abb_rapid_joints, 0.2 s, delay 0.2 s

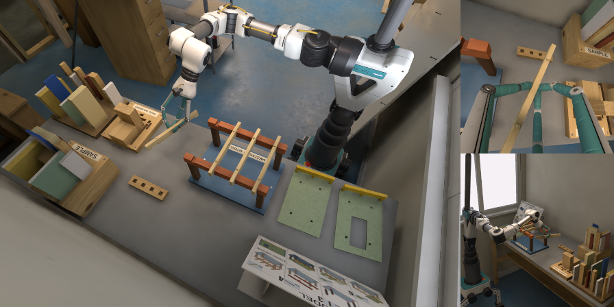R joints 90 95 -65 104 -102 73 -62, 561 -558 199, 58 -17 -80, -31 -95 -2, 5, tips 0 -17 199, 5 2 198, -4 3 198. Torso joints 249. Base. Camera 918 -46 927, -43 -30 -85, -51 86 -5
MoveAbsJ [89.6,95.3,-65.2,103.7,-101.5,72.5,-62.4], vmax, fine, tool0;
g_MoveTo 5.2;
Set_thumb [0.0,-16.7,198.6];
Set_index [5.3,2.5,197.7];
Set_middle [-3.5,2.7,198.5];
Set_torso [249.5];
Set_base [0.0,0.0,0.0];

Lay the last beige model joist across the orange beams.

MoveAbsJ [91.3,94.6,-60.1,111.6,-91.5,76.4,-69.8], vmax, fine, tool0;
g_MoveTo 7.9;
Set_thumb [0.0,2.3,192.1];
Set_index [-5.2,-10.4,191.7];
Set_middle [9.5,-14.3,189.5];
Set_base [0.1,-0.1,0.0];
